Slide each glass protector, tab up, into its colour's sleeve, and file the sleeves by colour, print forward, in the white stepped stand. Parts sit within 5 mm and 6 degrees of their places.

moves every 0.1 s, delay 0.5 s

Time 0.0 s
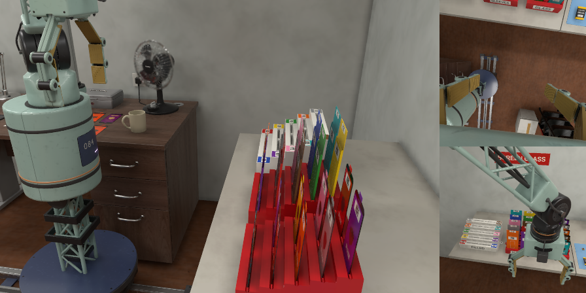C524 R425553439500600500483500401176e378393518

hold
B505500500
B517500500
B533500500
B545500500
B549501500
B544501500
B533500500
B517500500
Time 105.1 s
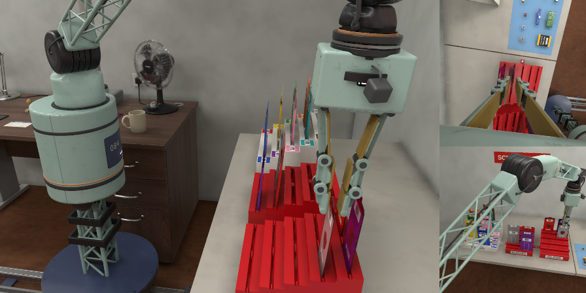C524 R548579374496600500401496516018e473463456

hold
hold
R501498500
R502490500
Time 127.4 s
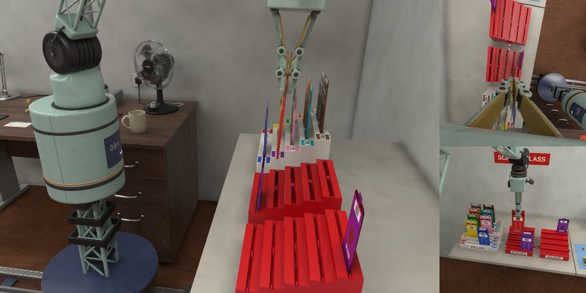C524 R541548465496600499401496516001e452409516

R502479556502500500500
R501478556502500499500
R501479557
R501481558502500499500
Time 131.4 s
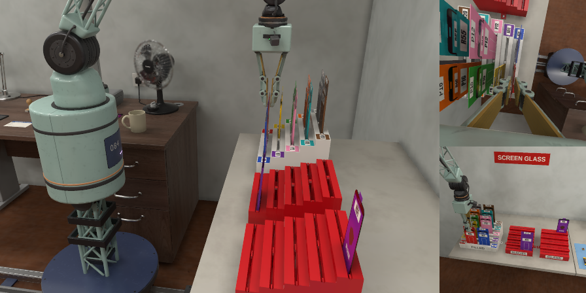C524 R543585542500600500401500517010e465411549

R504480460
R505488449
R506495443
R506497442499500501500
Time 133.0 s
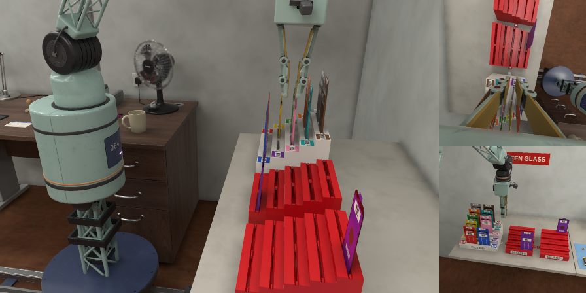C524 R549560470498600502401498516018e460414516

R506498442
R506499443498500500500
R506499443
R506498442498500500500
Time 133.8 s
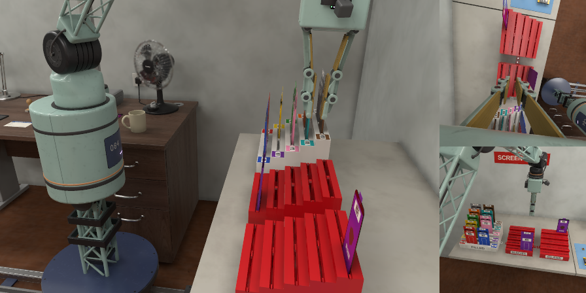C524 R554558426496600502401496516018e468431490

R506502442
R506506444
R505516449
R504526458
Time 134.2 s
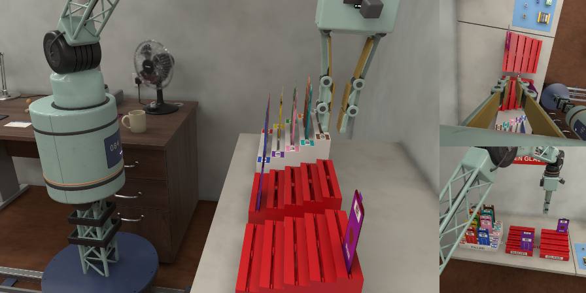C524 R556556400495600502401495516018e473444475

R502536472
R501539485
R500532495
R500523499
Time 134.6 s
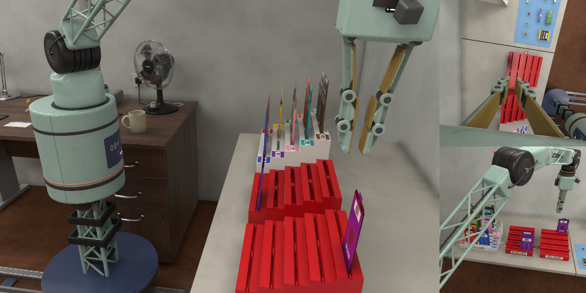C524 R558560378496600502401495516018e477464460

R500510500
R500503500499500500500
R500500500
hold
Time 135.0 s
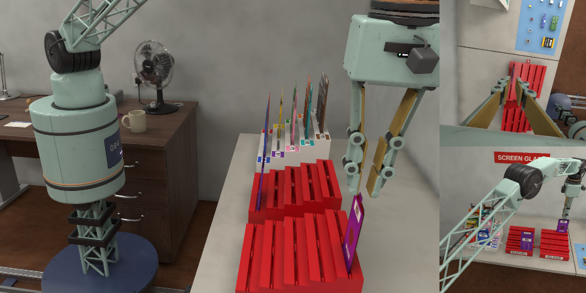C524 R558574372496600502401495516018e480474454

R501501500500500500482
hold
hold
hold
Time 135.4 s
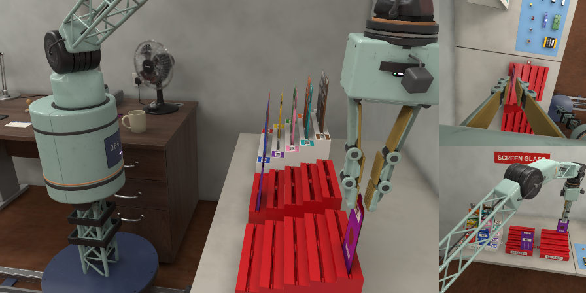C524 R558575372496600501401495516018e480474454

R501497500
R501489500
R502478500
R502462500
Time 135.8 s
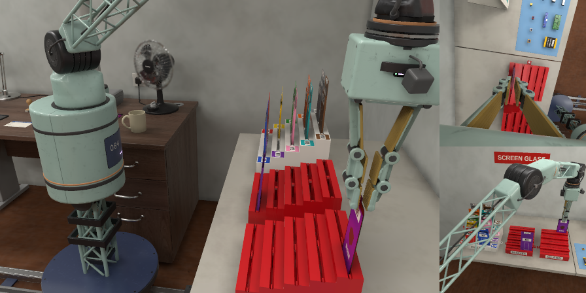C524 R558576372495600501401495516000e480474454

R502453501
R498448508
R494450516
R489458527
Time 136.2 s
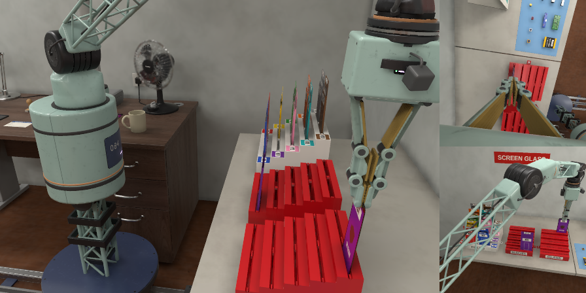C524 R559571372496600501401495516000e480473454

R486467535
R482476542
R480480546
R478484549
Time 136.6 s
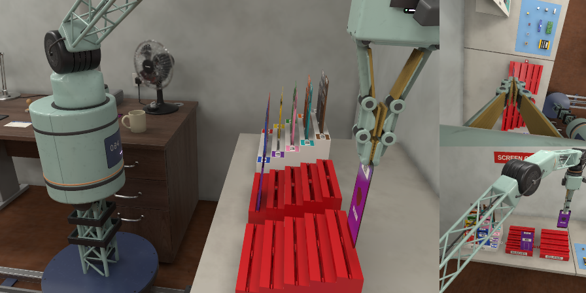C524 R558551375496600500401496516000e477466458

R478485550
R478485550
R478484550
R478485550
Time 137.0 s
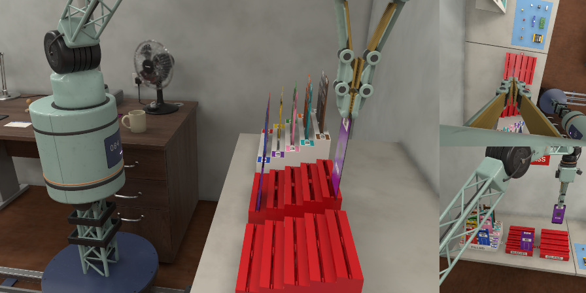C524 R551540391496600500401496516000e468443472

R478485551
R479488549502500501500
R479492547
R483502539
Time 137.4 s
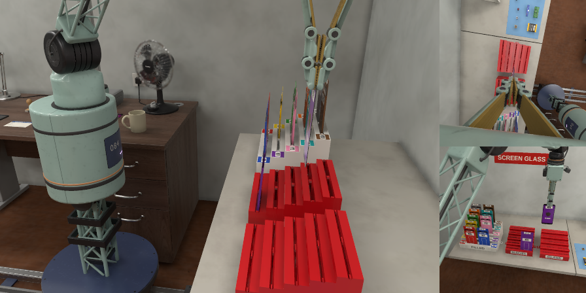C524 R542534412497600499401497516000e457424488

R487514528
R493528515
R496537506
R499534501
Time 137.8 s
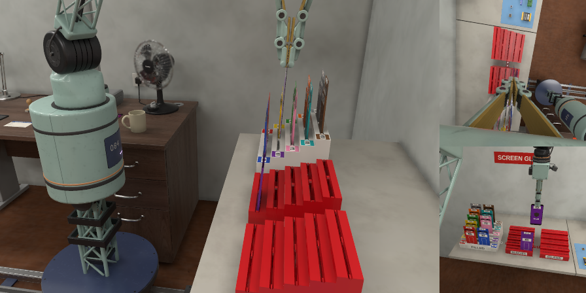C524 R532530432497600499401497516000e446411503

R499525500
R499512500
R500505500
hold
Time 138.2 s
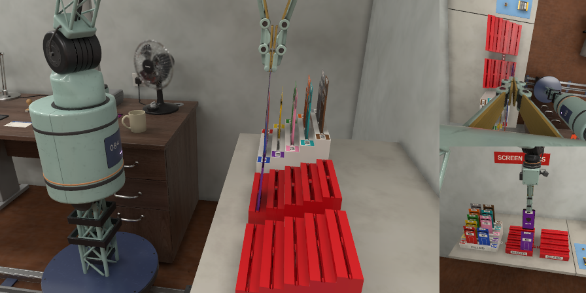C524 R528542440495600501401495516000e445409506

hold
R503507500
R505514499
R504521499
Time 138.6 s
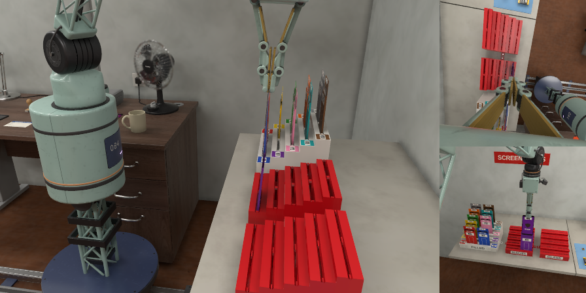C524 R528546440496600501401496516000e447411504

R501524500
R500532500500500500500
R500540500
R501544500500500501500
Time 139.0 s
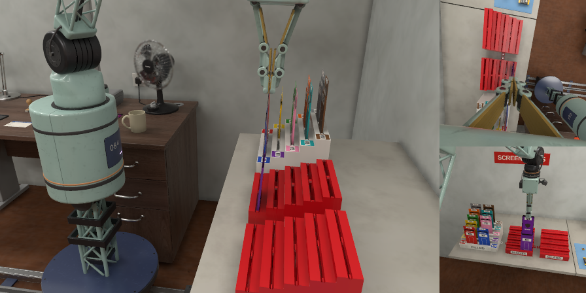C524 R529550440496600501401495516000e448412503

R502541500
R502533500
R502525499499500499509
R503514499
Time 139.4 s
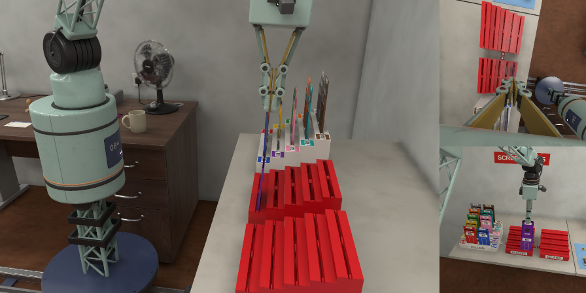C524 R530564440495600501401494516000e453416500

hold
R502502500
hold
R502500500
